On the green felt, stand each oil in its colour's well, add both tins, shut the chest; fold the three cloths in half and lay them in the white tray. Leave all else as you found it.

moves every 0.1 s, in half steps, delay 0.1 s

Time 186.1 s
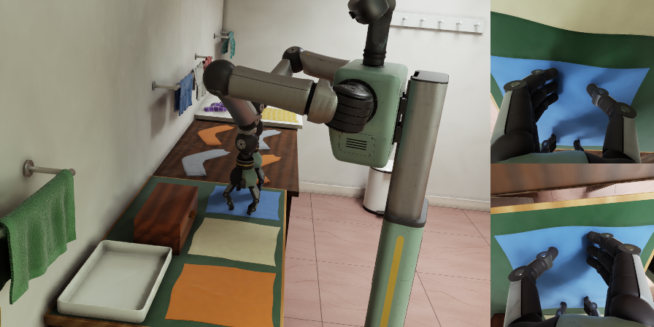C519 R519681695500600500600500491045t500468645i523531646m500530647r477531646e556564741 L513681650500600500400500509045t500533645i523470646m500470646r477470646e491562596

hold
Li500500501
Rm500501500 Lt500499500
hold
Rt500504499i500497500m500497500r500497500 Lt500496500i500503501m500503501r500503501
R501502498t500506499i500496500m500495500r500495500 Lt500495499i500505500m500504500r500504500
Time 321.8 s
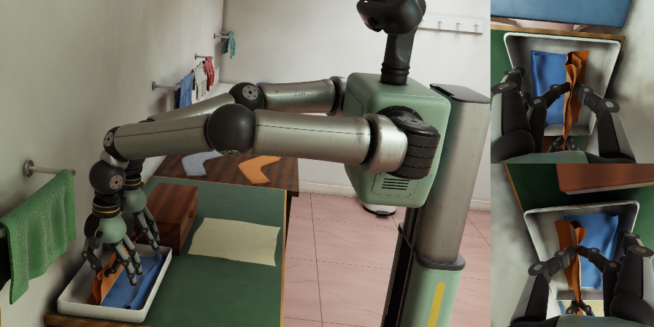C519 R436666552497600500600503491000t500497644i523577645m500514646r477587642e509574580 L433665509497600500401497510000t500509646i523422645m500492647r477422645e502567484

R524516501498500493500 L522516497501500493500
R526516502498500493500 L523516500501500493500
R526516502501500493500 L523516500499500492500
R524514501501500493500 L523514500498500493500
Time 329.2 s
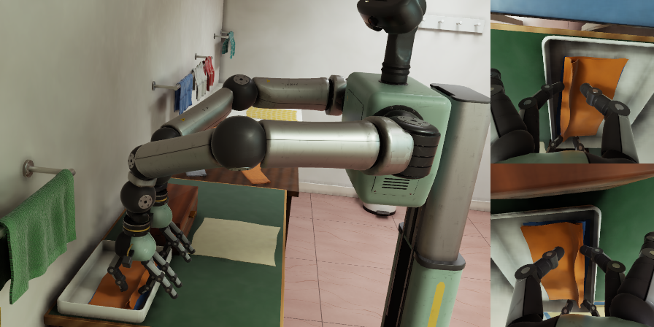C519 R453673550496600500599504490024t500478645i523603629m500520647r477602629e504571599 L449673508496600500401496510024t500522645i523398629m500480646r477398629e505567466

R514482501500500497500 L513482500
R514476501 L516476499500500497500
R517468501 L518470499e502480501
R522462502500500497500 L520462500500500497500
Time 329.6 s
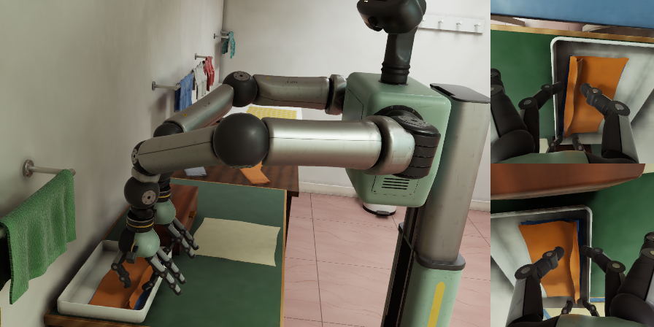C519 R455670550497600500599503490024t500478645i523603629m500520647r477602629e504569601 L452670507497600500401497510024t500522645i523398629m500480646r477398629e506565464

R524456501 L524456501
R523456500 L524456501500500497500
R523460500500500497500 L521458499
R518468499 L518466499500500497500
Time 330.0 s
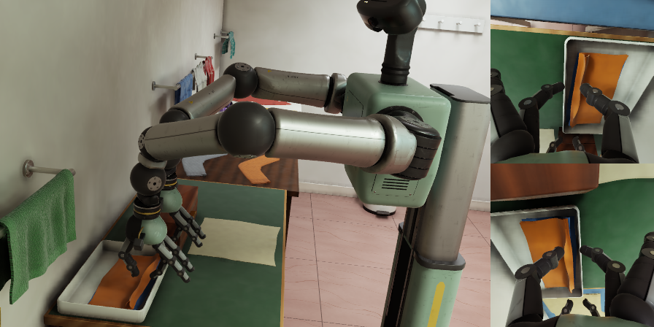C519 R460660550498600500600502490024t500478645i523603629m500520647r477602629e504562605 L457660507499600500400499510024t500522645i523398629m500480646r477398629e508558460

R514474501 L514474501
R510482500e502484494 L510484500
R507488501e502486491 L507488501
Re502494491
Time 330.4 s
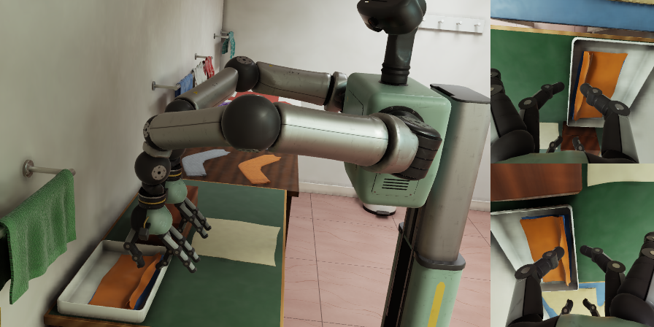C519 R463656549499600500600501490024t500478645i523603629m500520647r477602629e505559606 L459656507500600500400500510024t500522645i523398629m500480646r477398629e509556459

hold
hold
hold
R509498505t500502500m500498500 L508498503t500499500
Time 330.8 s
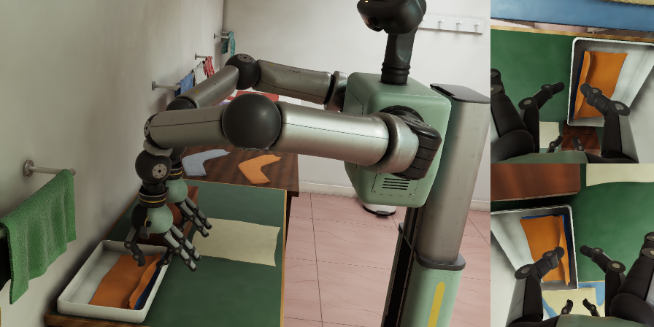C519 R463655549500600500600500490024t500478645i523603629m500520647r477602629e505558606 L459655507500600500400500510024t500522645i523398629m500480646r477398629e509555459

R515498507t500502499i500499501m500496499 L515498507m500501500
R525496510t500506498i500496503m500490497r500497503 L525496510t500495499i500502502m500507498r500502502
R537496514t500501500i500500501m500499500r500501500 L536496513t500498500i500499500m500502500r500499500
R548496519t500504499i500499501m500495498r500499501 L548496517t500497499i500500501m500504499r500501501
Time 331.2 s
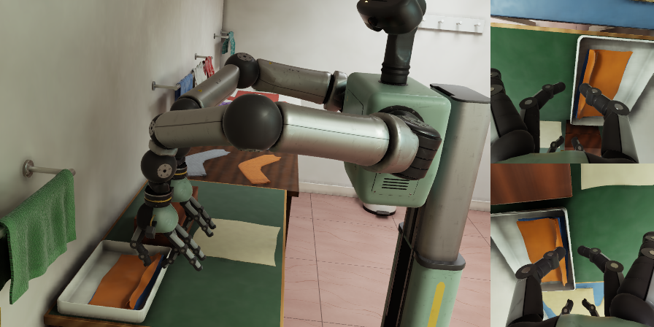C519 R468655551499600500600501490014t500482644i523600631m500514645r477602630e505557611 L464655508500600500400500510018t500519644i523398630m500484645r477398630e510555457

R560498524t500499501i500502498m500504502r500501499e503490538 L558496522t500493498i500504504m500510497r500504503
R573498526r500501499e508474539 L570498527t500500501i500501500m500500501r500500499
R581498532e510476543 L580498531t500497499i500501501m500504499r500499499
R581498540 L579500538t500503501i500497497m500494502r500493494
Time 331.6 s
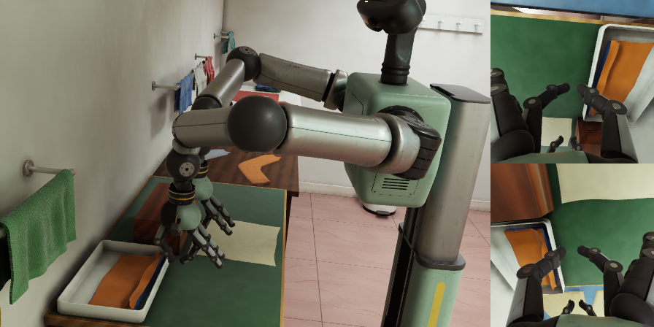C519 R483655557499600500600501490018t500481645i523602629m500517647r477601631e506553621 L479655514499600500400499510012t500517644i523400631m500487645r477403634e512555454

R573502549 L573502549i500498498
R563508559 L562508560t500503501r500496496e483496542
R553512569 L552512570i500497497e478482564
R543514579 L540514576498500499500i500496496e474490579
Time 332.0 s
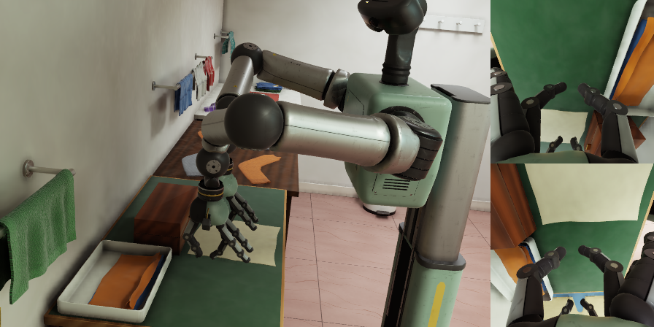C519 R497657569499600500600501490019t500481645i523602629m500517647r477601630e509553636 L492656527499600500400499509017t500519644i523401633m500483646r477398630e508553462

R533516581 L530516579i500496496e474508579
R528518582 L525518582i500496496e477518578
R526518584 L524518584i500496496e480522581
R525516582 L522516583i500496496e486520577
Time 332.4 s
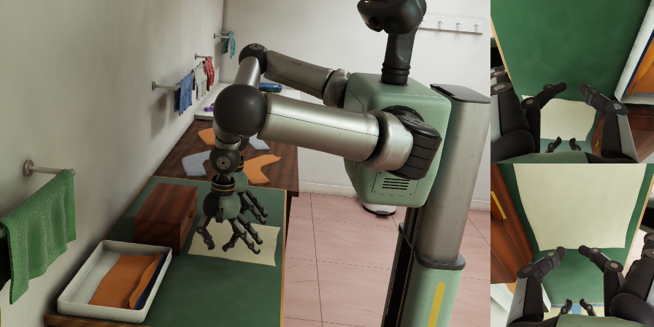C519 R503660585500600499600500490019t500481645i523602629m500517647r477601630e514555648 L497660543500600499400500509018t500519645i523401632m500483646r477398629e504555475

R525518585 L522516583e490520581
R524518584e551524572 L523518581e494520579
R523516578 L521516577
R522516573 L519516570i500496496
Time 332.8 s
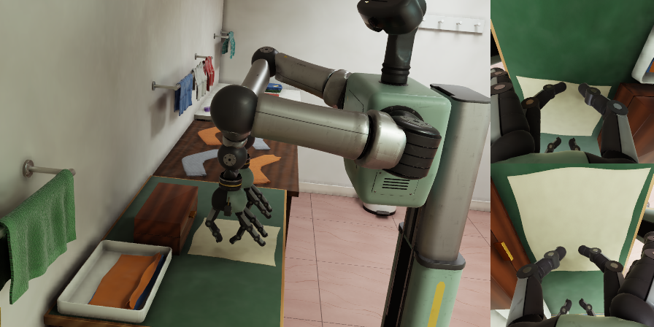C519 R508664604500600499600500490019t500481645i523602629m500517647r477601630e525558665 L502664561500600499400500510018t500519645i523401633m500483646r477398629e502559493

R521512562 L518514559
R516510548 L515508547
R510508536 L512506534i500496496
R507504523 L507504523
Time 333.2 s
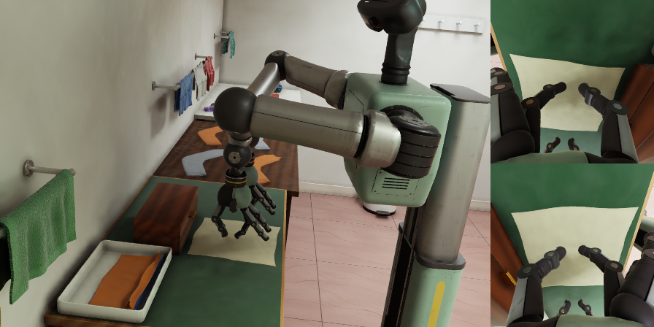C519 R512667617500600499600500490019t500481645i523602629m500517647r477601630e536562677 L505667574500600499400500509018t500519645i523402633m500483646r477398629e503563507

R505500514502500501500 L505502514
R504500505 Li500496496
hold
hold
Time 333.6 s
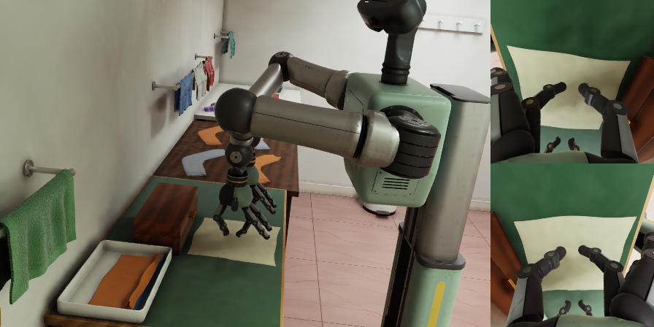C519 R512668620500600499600500491019t500481645i523602629m500517647r477601630e539563680 L506668577500600500400500509018t500519645i523402633m500483646r477398629e503564511

hold
Li500496496
hold
L501500496
R501496496
Li500496496
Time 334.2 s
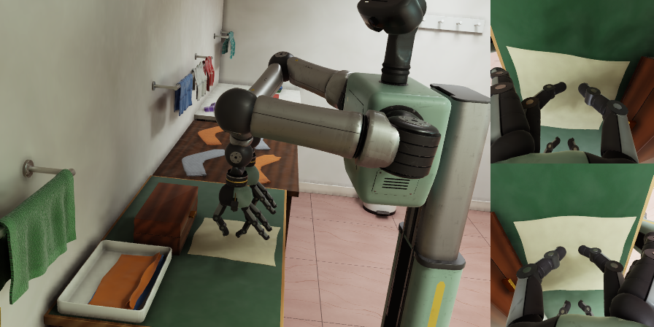C519 R512668620500600500600500490019t500481645i523602629m500517647r477601630e539563679 L506668577500600500400500510018t500519645i523402633m500483646r477398629e503564510

hold
hold
R503502500 L501502498
R503508500 L503506500i500496496
R506514499 L503512500
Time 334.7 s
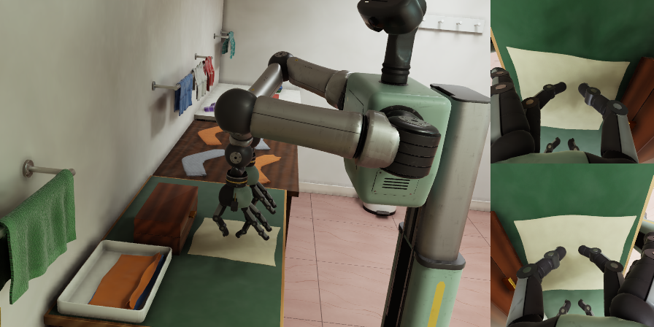C519 R512668620500600500600500491019t500481645i523602629m500517647r477601630e539563679 L506668577500600500400500510018t500519645i523403634m500483646r477398629e503564510

R506520499 L503520502
R507528501 L505528504
R507532501e491512493 L505532504i500496497
R507528501 L503528502
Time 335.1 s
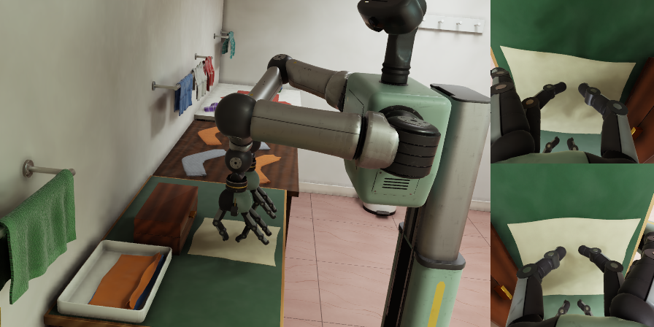C519 R513673620500600500600500491019t500481645i523602629m500517647r477601630e539565679 L506673577500600500400500509018t500519645i523403634m500483646r477398629e504567512

R506522499 L503522502
R504516501 L504516501i500496496
R503510500e500516500 L503512500
R501506498e500520503 L501508498i500496497
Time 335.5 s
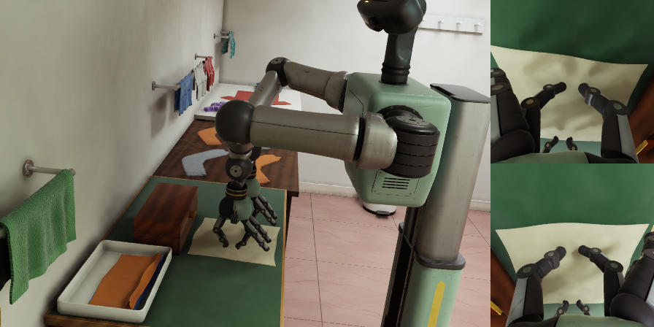C519 R514679621500600500600500491019t500481645i523602629m500517647r477601630e538568679 L506678578500600500400500510018t500519645i523400632m500483646r477398629e504571513

R502506497e503516502 L501506498i500498498
R504506498e499510502 L501506498i500496496
R503508500e497508500 L504508498i500498498
R501506498e497506500 L501504498
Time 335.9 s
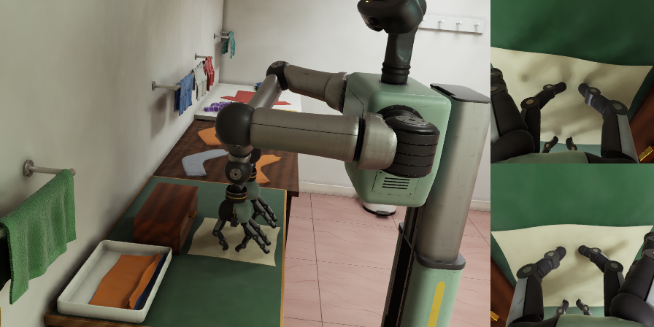C519 R514681621500600500600500491019t500481645i523602629m500517647r477601630e538571679 L506680578500600500400500510018t500519645i523399630m500483646r477398629e504572514

R501504498 L501504498
hold
Lm500500501
hold
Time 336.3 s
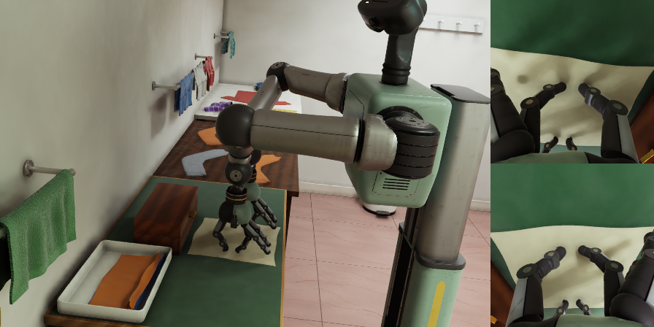C519 R514681621500600500600500491019t500481645i523602629m500517646r477601630e538571679 L507681578500600500400500510018t500519645i523397629m500483646r477398629e504573514

hold
Rt500503500m500497500 L501502498t500497500m500502500
Rt500505500m500495500 Lt500496500m500504500
Lt500496500
Rt500505500m500501500 Lt500496500
Rt500505500m500501500 Lt500496500m500504500
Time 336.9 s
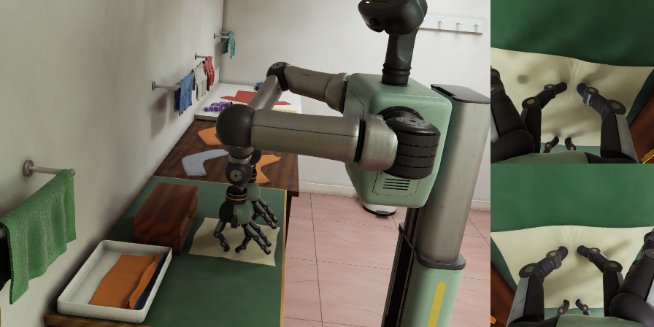C519 R515681621500600499600500491013t500485645i523602629m500516646r477601630e538571679 L507681578500600500400500510013t500516645i523397629m500485646r477398629e504573514

Rt500504499i500500501m500493498r500501499 Lt500496500m500504500
Rt500508497i500497503m500485495r500498502 Lt500498499i500501501m500503499
Rt500511495i500494505m500479492r500494505 Lt500494497i500504504m500511496r500503503
Rt500510495i500494505m500484493r500492506 Lt500490496i500506505m500517493r500505505
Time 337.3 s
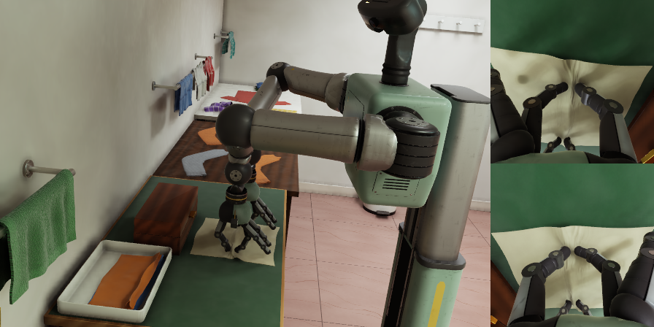C519 R514682621500600500600500491000t500490644i523601630m500507644r477600632e538571679 L507681579500600500400500510008t500513644i523397629m500486646r477398629e504573514

Rt500509496i500494505r500492506 Lt500489496i500506505m500517493r500506505
Ri500494505r500493505 Li500506505r500506505
Ri500493505m500491496r500493504 Li500506505r500506505
Ri500493504m500490496r500494504 Lt500491496i500506505m500513494r500507505
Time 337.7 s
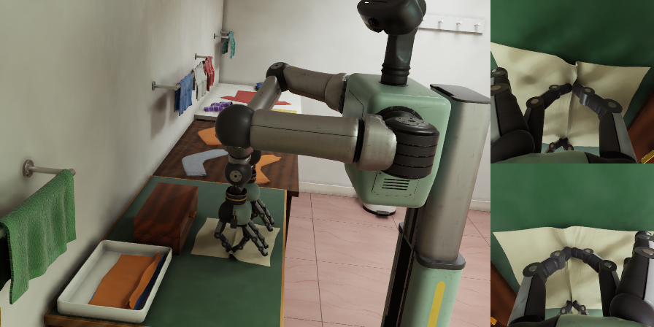C519 R514682621500600500600500491000t500492643i523594636m500504642r477591639e538572679 L506681578500600500400500510000t500509643i523404635m500492644r477404635e504573514

Ri500493504r500494503 Li500506504m500514494
Ri500493504r500494503 Lr500505504
Rt500508497i500493504m500490496r500496502 Li500503502r500506503
Ri500493504r500496502 Li500504503r500505503
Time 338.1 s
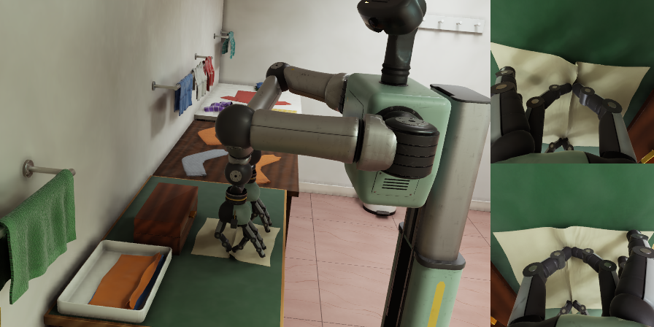C519 R514682621500600500600500491000t500492643i523585641m500504643r477583643e538571679 L506681578500600500400500510000t500509643i523411640m500492644r477411640e504573514

Rt500507497i500494503m500491496r500496502 Lt500490496i500505503
Rm500492497 Li500502501r500505502
Rt500506498m500494498r500497501 L502498497i500499499r500504502
R501496498t500505498i500498501 L502496497t500491496i500501500
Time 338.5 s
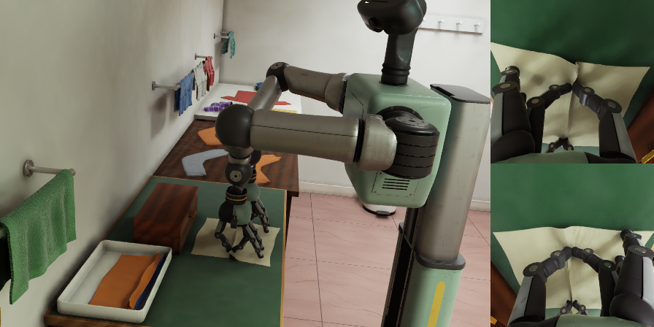C519 R514682621500600500600500491000t500492643i523579645m500505644r477579645e538571679 L506681578500600500400500510000t500509644i523415642m500492644r477417643e504573514

R501492498m500495498 L501492498i500502501m500513494r500504502
R501490498t500504499m500496499 L501490498i500504502r500503501
R502492497t500503499m500497499 Lt500492497i500504502m500512495
Ri500502499m500498499r500502499 L501496498r500502500
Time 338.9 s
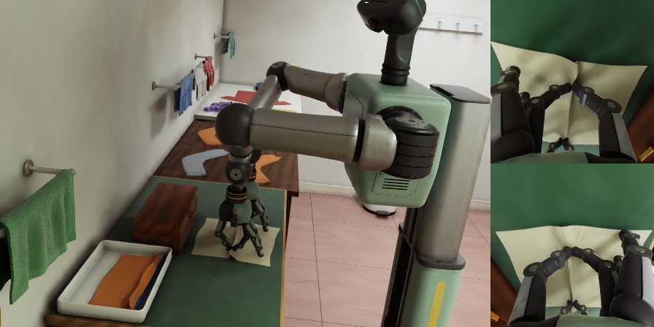C519 R514680621500600499600500491000t500491644i523578645m500505644r477578645e539571679 L507680578500600500400500510000t500509644i523417643m500492645r477421645e504572514

Rt500498501i500520488m500504502r500520488 Li500503501m500511495
hold
Rt500498501i500517488r500517489 Lt500493497i500502501m500510496
R503498500t500496500i500510492m500504501r500510492 Lt500494498m500508497r500499500
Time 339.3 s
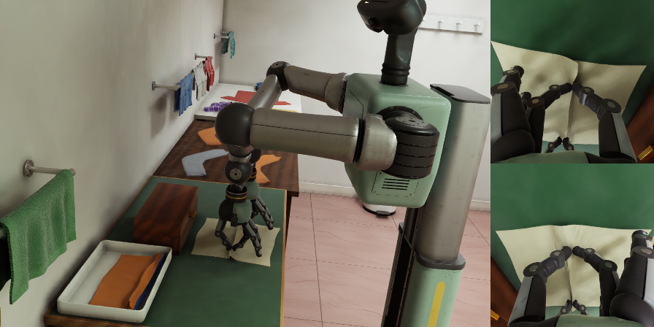C519 R514680620500600500600500491001t500490645i523594636m500508646r477594636e538571679 L506680578500600500400500510000t500509644i523420644m500492645r477423645e504572514

Rt500493500i500507494m500507500r500507495 Lt500501499i500493496m500501499r500492497
Rt500490500m500510500 Lt500511500i500484490m500489501r500482490
Rt500488500m500512500 Lt500517501i500482488m500483502r500482489
Rt500487500m500512500 Lt500516501m500483502r500482487
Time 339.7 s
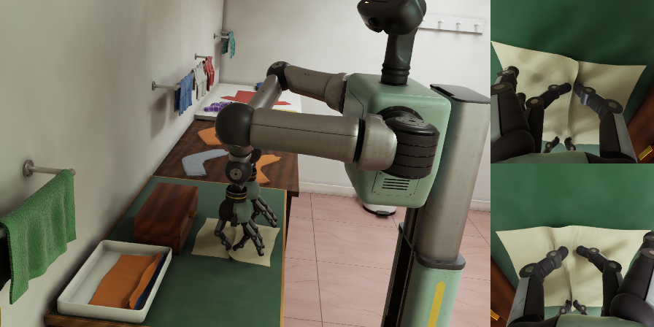C519 R514680621500600500600500491015t500483645i523602629m500516646r477603629e539571680 L506680578500600500400500510007t500514644i523411639m500488645r477412640e504572514

Rt500489500m500510500 Li500491493m500490501r500490492
Lt500505500r500494495
Li500496497
Li500497498
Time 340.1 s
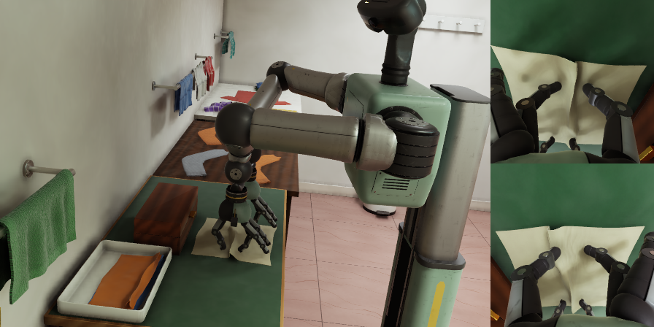C519 R514680621500600500600500491037t500472645i523603629m500527646r477603629e539571680 L506680578500600500400500510033t500526645i523400631m500475647r477398630e504572514

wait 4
L501498498
R502498497 L498498499
R504498498
hold
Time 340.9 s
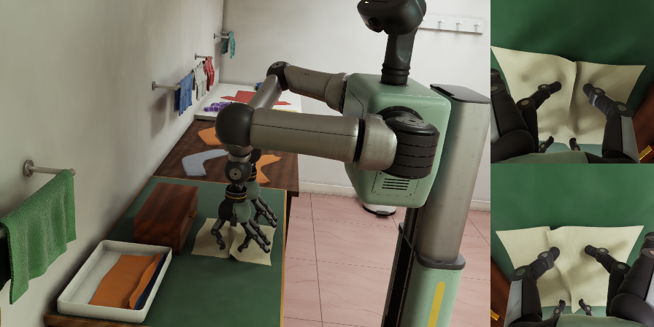C519 R514680621500600500600500491039t500471645i523603629m500528646r477603629e539571680 L506680578500600500400500509034t500527645i523397629m500475647r477398629e504572514

hold
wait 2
R502494497 L501502498
R502490497
R501486498 L501502498
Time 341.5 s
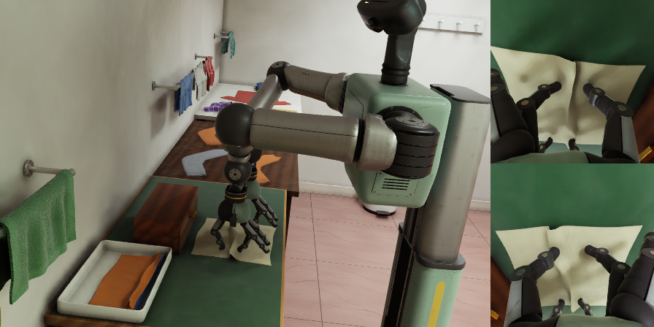C519 R515679620500600500600500491039t500471645i523603629m500528646r477603629e539571680 L506680578500600500400500510034t500527645i523397629m500475647r477398629e504572514

R501486498 L501504498
R501486498 L502504497
R501488498 L502502497
hold
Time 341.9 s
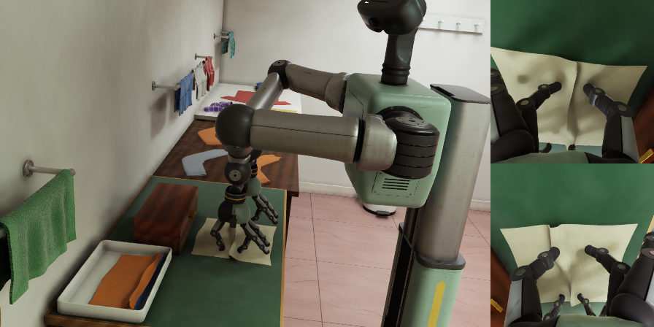C519 R515677621500600499600500491039t500471645i523603629m500528646r477603629e539570680 L506681579500600500400500510034t500527645i523397629m500475646r477398629e504573514

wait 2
Rt500496500m500504500
Rt500493500m500508500
Rt500490500m500510500
Rt500488500m500512500
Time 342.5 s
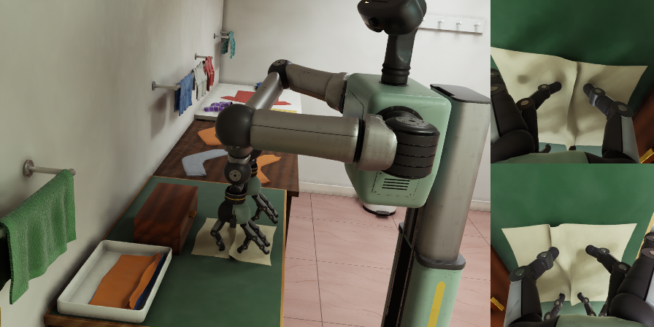C519 R515677621500600500600500491048t500467645i523603629m500532646r477603629e540569680 L506681579500600500400500510034t500527645i523397629m500475646r477398629e504573514

Rt500487500m500512500
Rt500487500m500512500
Rt500487500m500512500
Rt500487500m500512500
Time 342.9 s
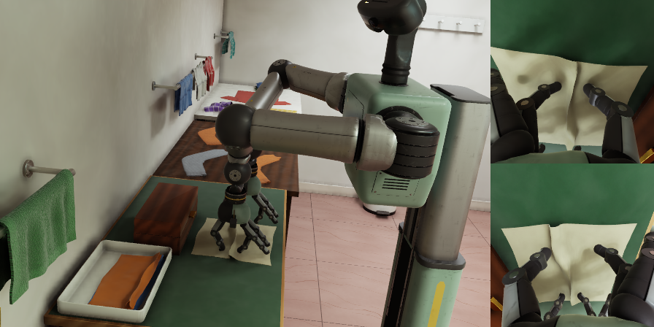C519 R515677621500600500600500491072t500455645i523603629m500544646r477603629e540569680 L506681579500600500400500510034t500527645i523397629m500475646r477398629e504573514

Rt500487500m500512500 Lm500499501
Rt500491500m500508500
hold
hold
